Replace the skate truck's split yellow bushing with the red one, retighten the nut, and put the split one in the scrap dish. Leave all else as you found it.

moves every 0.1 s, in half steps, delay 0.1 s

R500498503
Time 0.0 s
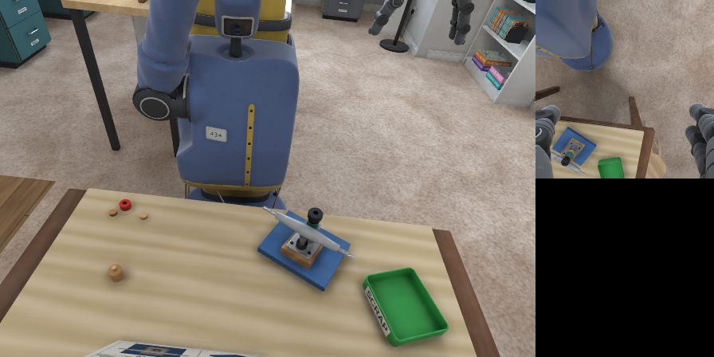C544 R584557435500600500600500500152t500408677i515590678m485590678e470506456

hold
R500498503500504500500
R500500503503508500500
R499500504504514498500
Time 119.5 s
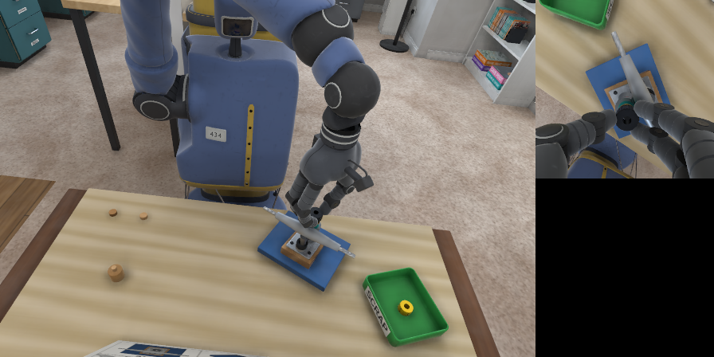C544 R532620357500600501408501461017t500479676i515520677m485518678e443505437

R504498498500606503500
R503498497500606503500
R501498498499608502500
R500498497499608502500e481518455
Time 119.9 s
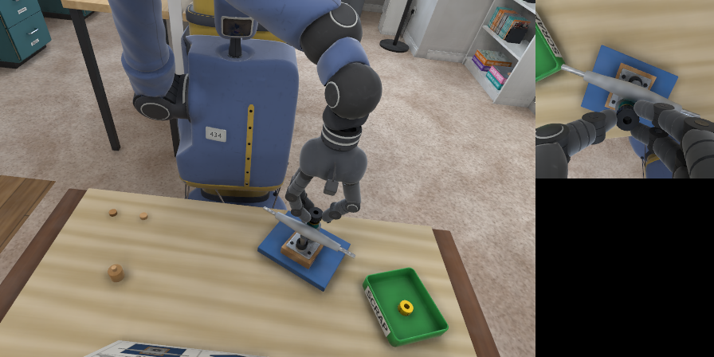C544 R532620357500600501407500536017t500480676i515520677m485518678e437509426

R500498497500606503500
R498498499500606503500
R498498499500606503500
R498498499500606503500e487526457
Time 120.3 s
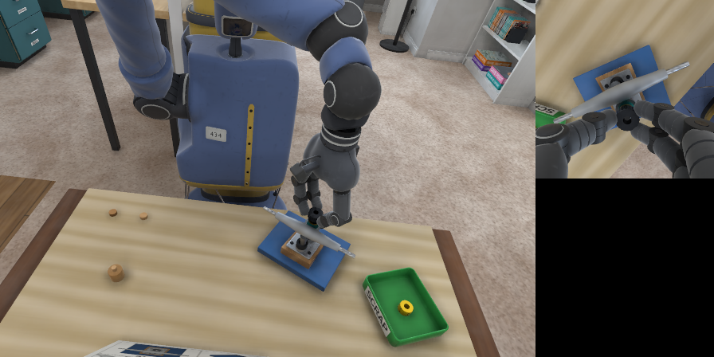C544 R532620356500600500459500591017t500480676i515520677m485518678e432513417

R499498502500606503500
R499498502499606502500
R499498502499606502500e488526458
R499498504500606503500
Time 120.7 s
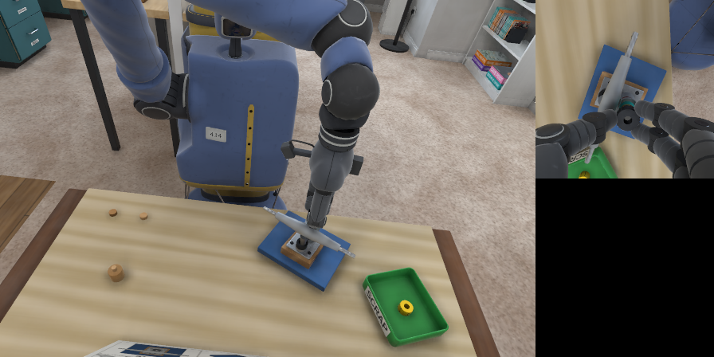C544 R531620356501600500535500594017t500480676i515521677m485519678e428519407

R499498504500602503500e497516473
R499498504502592501500
R500498506502588501500e495518475
R500498503502592501500
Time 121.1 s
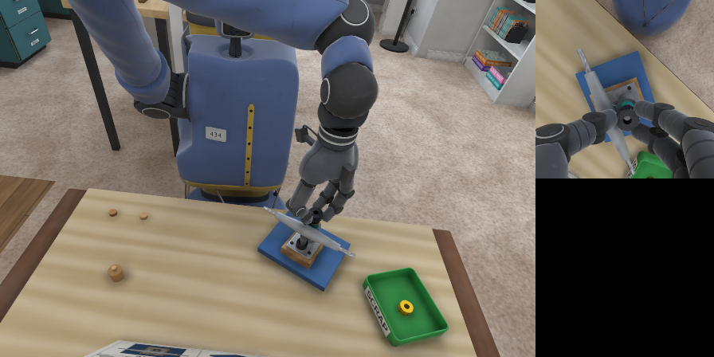C544 R531620356500600500588499548017t500480676i515520677m485519678e426523401

R502498504499598502500
R502498504499600502500e498526466
R503498505500600503500
R503498505502600501500e501524472
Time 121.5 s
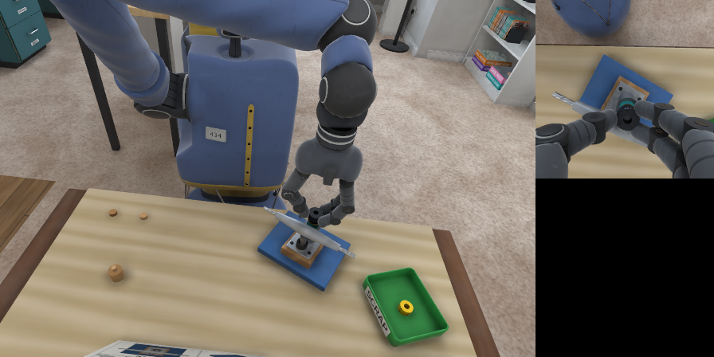C544 R530620357500600500598500479017t500480676i515521677m485519678e425528394

R505498504502602501500
R505498504499602502500
R505498504499600502500e502524476
R505498504500572500500
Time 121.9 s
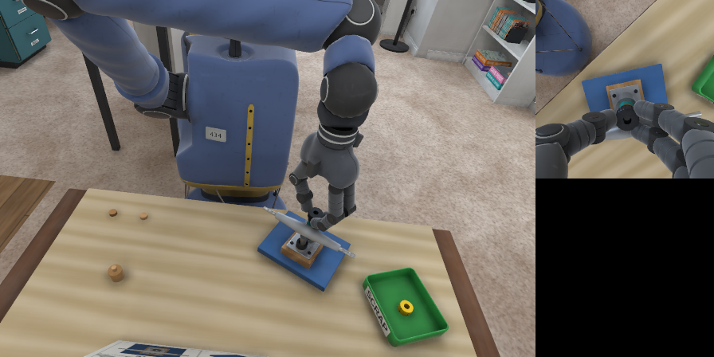C544 R531620357500600500558500418017t500480676i515520677m485518678e424533388

R503498503500532500500
hold
Rt500507498i500496499m500493498
Rt500505498i500497499m500494498
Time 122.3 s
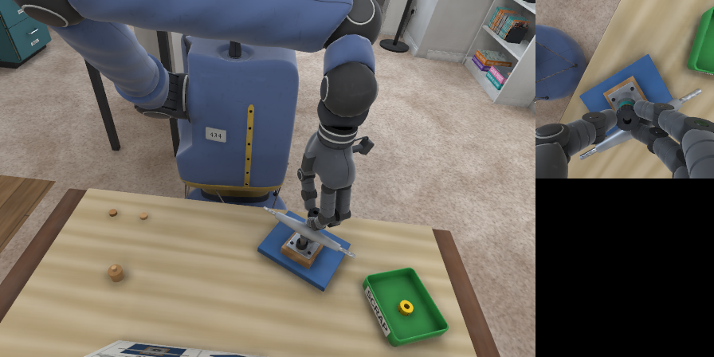C544 R531620358500600500537500407017t500480676i515520677m485518678e424535386

Rt500502499i500498499m500497499e505494504
R503498503500498500500t500500499i500501500m500501500e504488511
R503498503500488500500t500499500i500502500m500502500e505476525
R503496503500476500500t500498500i500503500m500503500
R502496501500452500500t500496500i500504500m500504500e502494507
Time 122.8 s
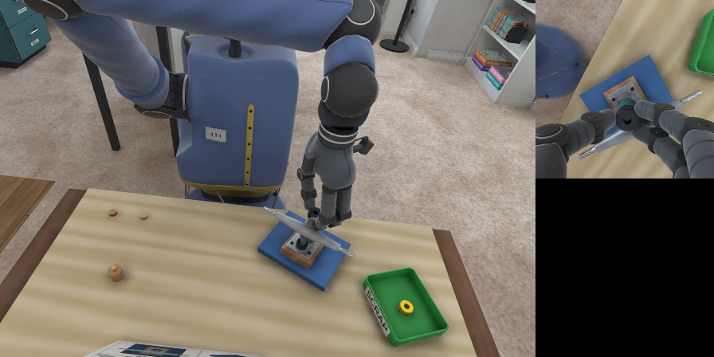C544 R531620358500600500540500408020t500478676i515521677m485520678e425532389

R500498500500422500500t500497500i500502500
R498498499500404500500e500484518
R500496500500400500500t500499500m500502500
R500498500501400498500t500499500i500501500m500502500e504476530
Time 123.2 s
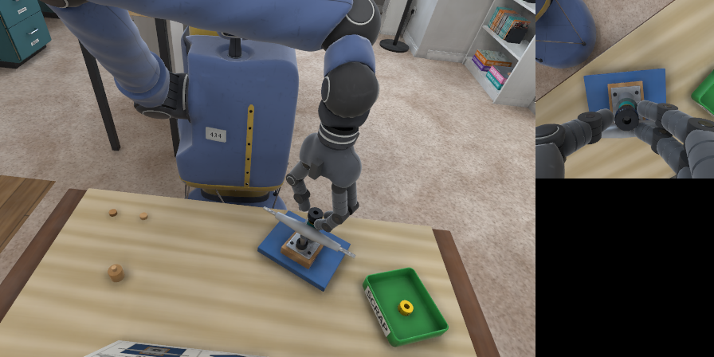C544 R531620357500600500580500439027t500475676i515524678m485523678e425529393

R501500498501396498500t500499500
R501498498500394497500
R503498500498394499500t500499500e508474533
R501498498498396499500
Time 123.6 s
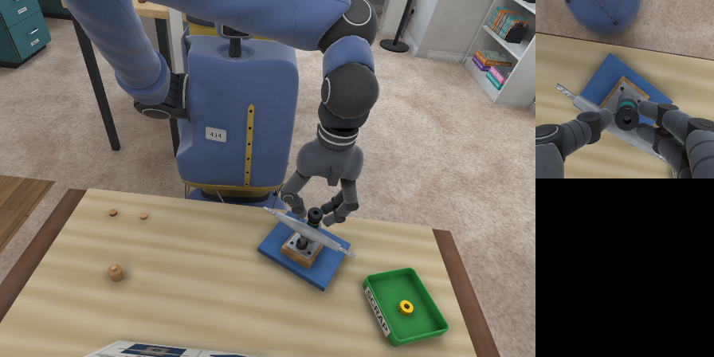C544 R531620357500600501599500510029t500474676i515525678m485525678e426524399

R503496500500396500500e513472540
R503498500501394498500
R506498500500394497500e514476541
R504498501500396497500
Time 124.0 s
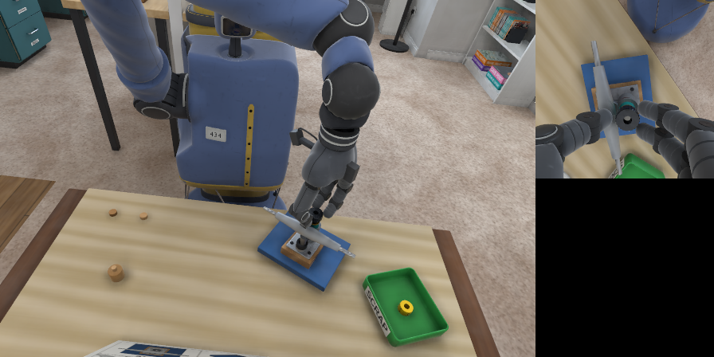C544 R531620356500600501564500577030t500473676i515525678m485525678e429518408

R504496501498396499500
R504496501498394499500
R504498501498394499500e520478541
R503500503501394498500
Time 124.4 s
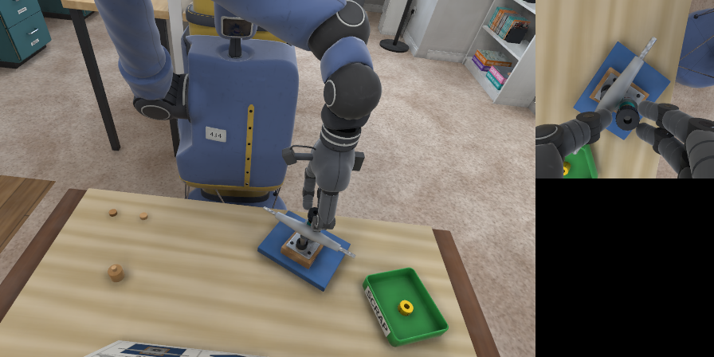C544 R532620356500600500493500600030t500473676i515525678m485525678e433513417

R503498505501396498500
R503498503500396497500e520482544
R503498505500396497500
R503498505500396497500
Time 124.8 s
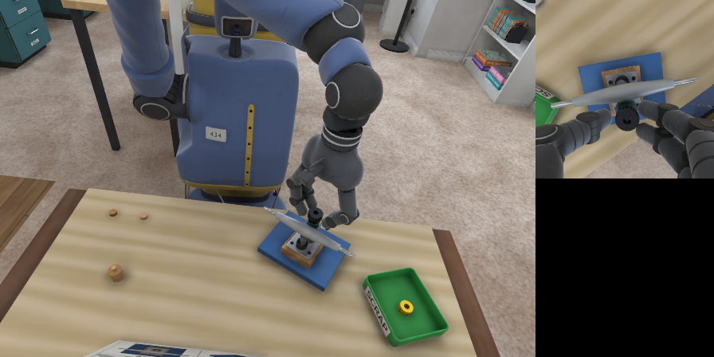C544 R532620356500600501425499566030t500473676i515525678m485525678e438509426

R502498504500394497500
R500498503498394499500
R500498506500394500500
R500498506501396498500e531490540
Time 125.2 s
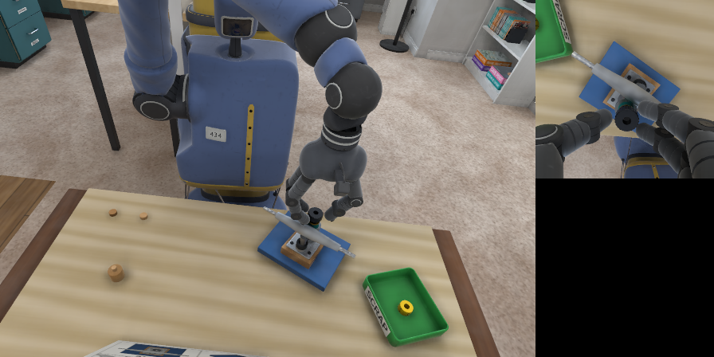C544 R532620357500600500400500495030t500473676i515525678m485525678e443506436

R499498504501396498500
R500498503500404497500t500504500i500496500m500495500e517496523
R500496503500418497500e495502496
R499498502501442498500t500504500m500495500e483504480
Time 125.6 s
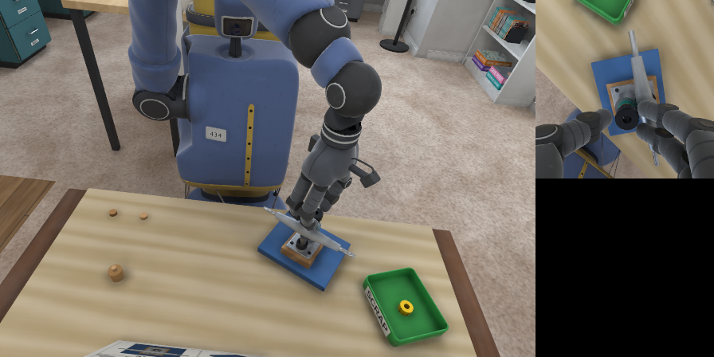C544 R532620358500600500430500428028t500474676i515525678m485525678e449504444

R500498503500466500500t500504500i500501500m500495500e487504481
R503498503500484500500t500504500m500496500
Rt500501500i500499500m500498500e493502486
R502498501500522500500t500505498i500494499m500494498
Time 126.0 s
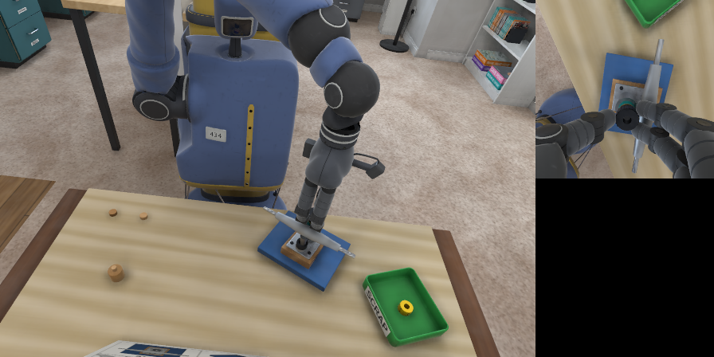C544 R532620358500600500455500411021t500478676i515524678m485520679e447504441

R503498500499564502500t500509496i500490497m500491496
R504500501499596502500t500512495i500490497m500489495
R506498500499606502500t500512495m500489496
R504498498499608502500t500513495i500491497m500488496
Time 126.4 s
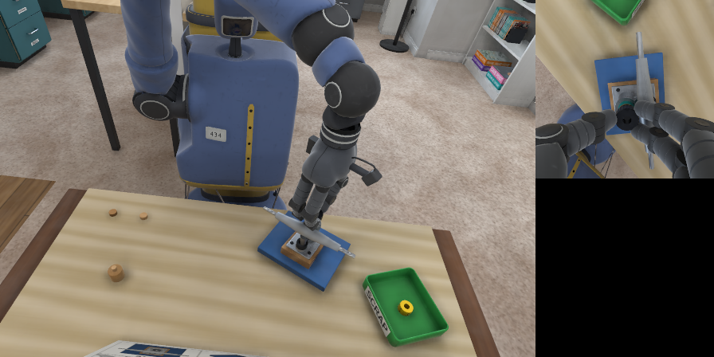C544 R532620357500600500424500435017t500480676i515521677m485519678e442505436

R504498498500606503500
R501498498502606501500
R501498498499608502500
R501498498499608502500
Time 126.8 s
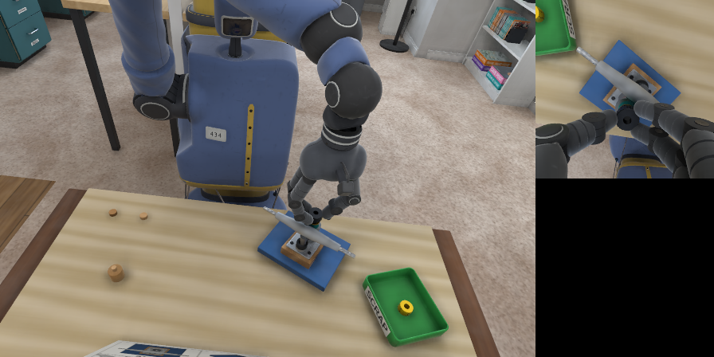C544 R532620357500600501400500507017t500480676i515520677m485518678e437509425

R501498498499606502500
R501498498500606503500e488524455
R501498498500606503500
R500498500500606503500
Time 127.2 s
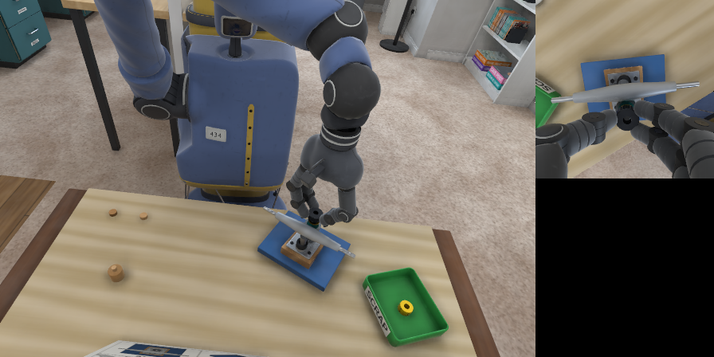C544 R532620356500600500434500575017t500480676i515520677m485518678e432514415

R497498500500606503500e487526457
R499498502500606503500
R499498502499606502500
R499498502499602502500e492520469
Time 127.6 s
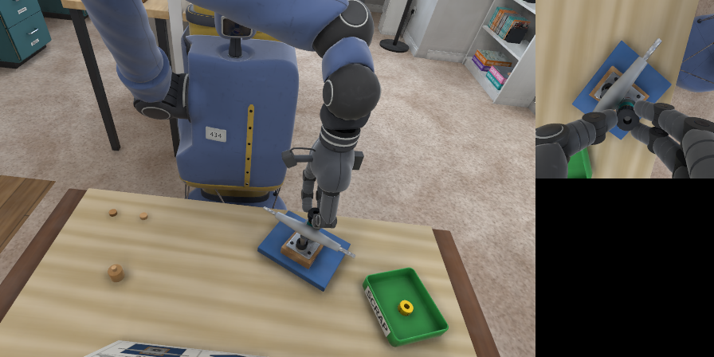C544 R531620356500600500506500600017t500480676i515520677m485518678e429519406

R499498502500594503500e499512483
R500498503502588501500
R500498503502592501500e494522471
R499498504499598502500
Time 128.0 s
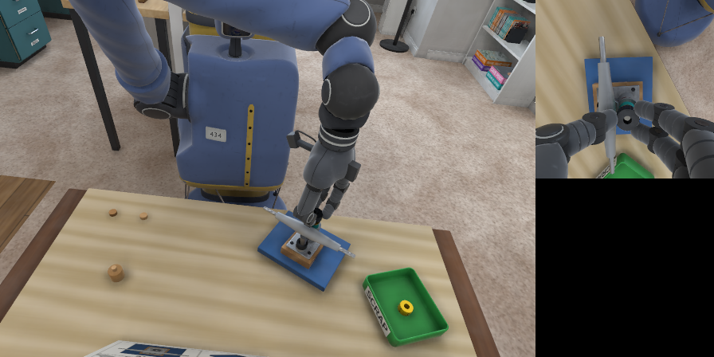C544 R531620356500600500569500572017t500480676i515520677m485518678e426523400

R500498506500600503500
R502498504500600503500e498526466
R502498504500602503500
R503498505499602502500e499524473
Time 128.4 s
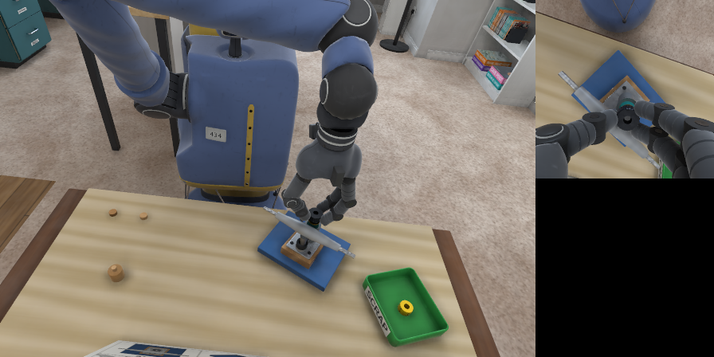C544 R530620357500600500600500509017t500480676i515520677m485518678e425529393

R503498505500598500500
R503498505502592501500e502516486
R505498504502592501500t500510496i500493498m500489496e506498502
R505498504500596503500t500512496i500491498m500488496e506500500
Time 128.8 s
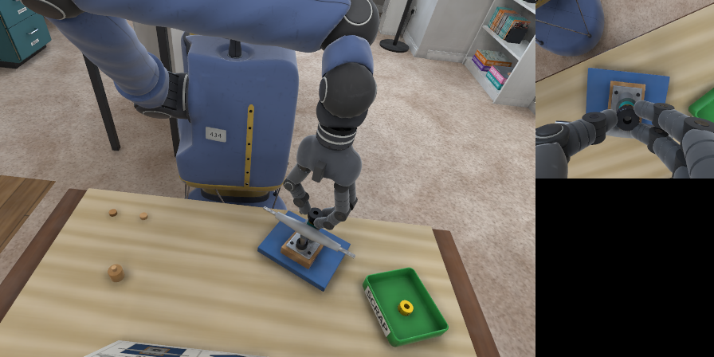C544 R530620357500600500581500442017t500480676i515520677m485519678e424533388

R505498504499588502500
R503498503500552500500
R503498503500518500500
hold
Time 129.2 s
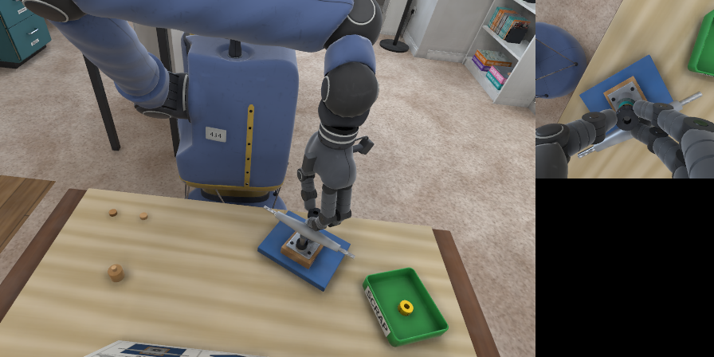C544 R531620358500600500538500407017t500479676i515520678m485519678e425534387

hold
Rt500508497i500495498m500492497e502492507
Rt500502499i500499499m500498499e503486515
Rt500499500i500501500m500501500e504486517
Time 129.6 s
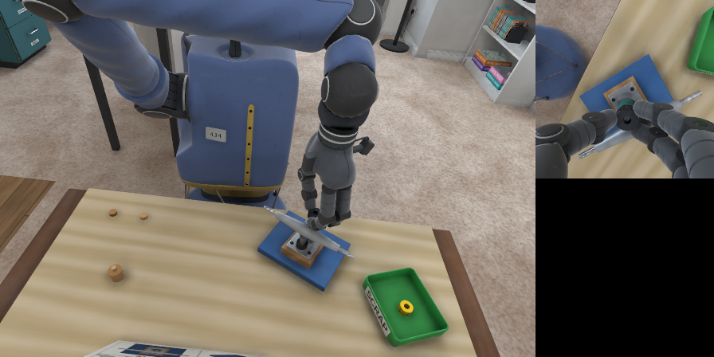C544 R531620357500600500537500407017t500479676i515520678m485518678e425533388

R502496501t500497500i500502500m500502500e503486515
R502488501t500496500i500503500m500504500e504482520
R502478501t500500499i500501500m500501500e505476528
R500464503498500499500t500494500i500506500m500507500e503466542
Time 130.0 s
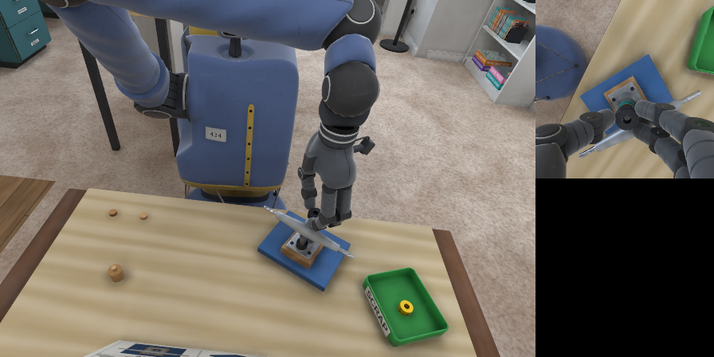C544 R531619357500600500537500407023t500476676i515522678m485521678e425529392

R498450509497496497500t500486500i500514500m500515500e497458556
R487434518491484492500t500478501i500522501m500522500e467458559
R478424529484472488500i500518500m500518499
R469424536478464486500m500511500
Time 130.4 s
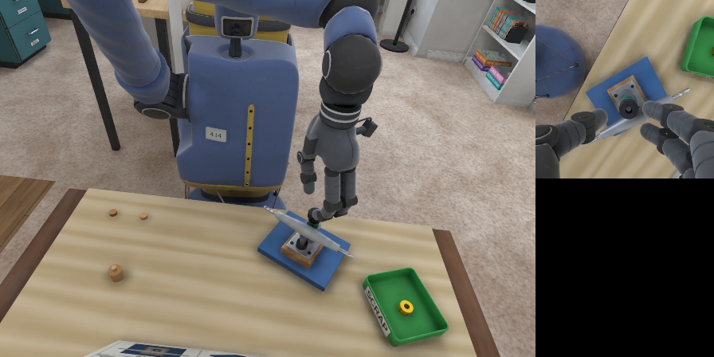C544 R530610359502600498541497409049t500463676i515535678m485535678e423521404

R468432541473460485500t500496500e396488535
R468436543474460488500e396494535
R466436542475464489500e407494541
R473448537482476493500e430494538
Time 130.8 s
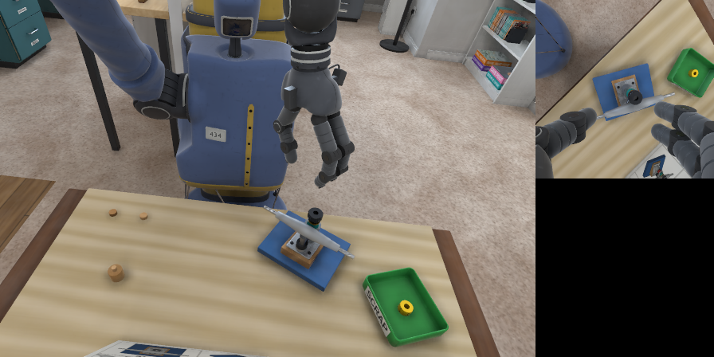C544 R523595367515597482563477426069t500454677i515545678m485545678e403517413

R479464530491488498500e455496527
R491484516e480498511
R499496507500498500500e492500503
Re496502499
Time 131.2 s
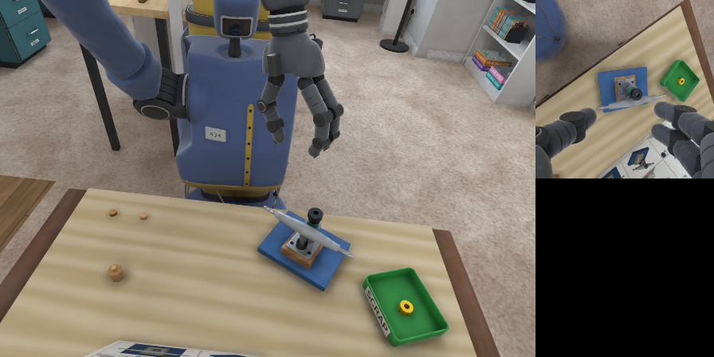C544 R519587372520595475570468436070t500453677i515546678m485545678e393516419

hold
R502496501
hold
R502496501
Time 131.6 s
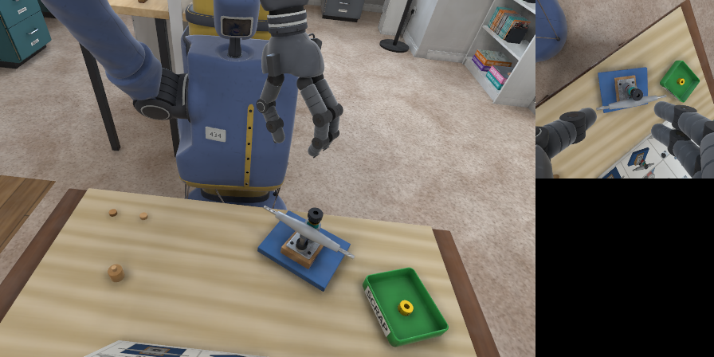C544 R518587372521595476571468437070t500453677i515546678m485545678e392516420

hold
hold
hold
hold
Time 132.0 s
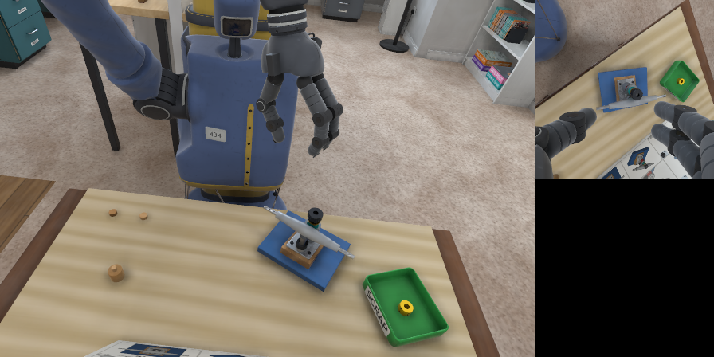C544 R518587372521595476571468437070t500453677i515546678m485545678e392516420

hold
hold
hold
hold
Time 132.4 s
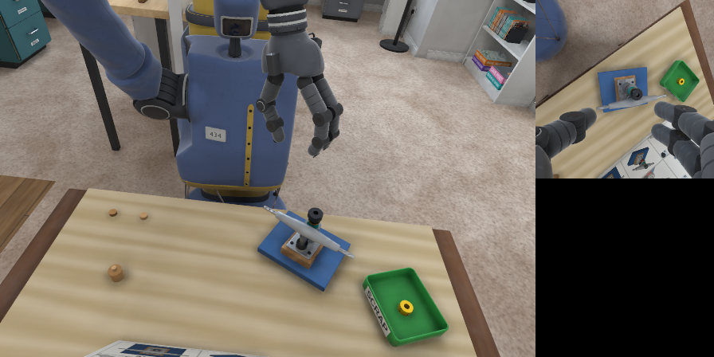C544 R518587372521595476571468437070t500453677i515546678m485545678e392516420

hold
hold
hold
hold
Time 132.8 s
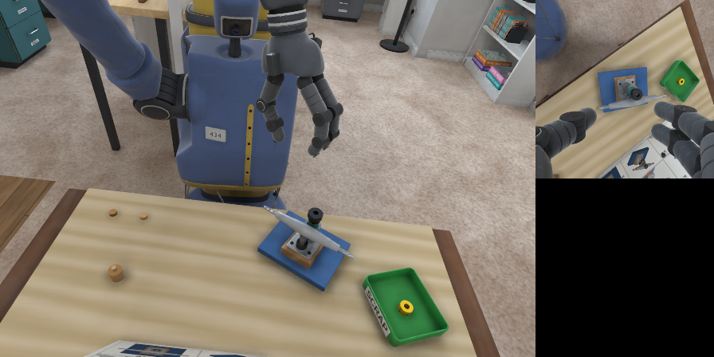C544 R518587372521595476571468437070t500453677i515546678m485545678e392516420

done
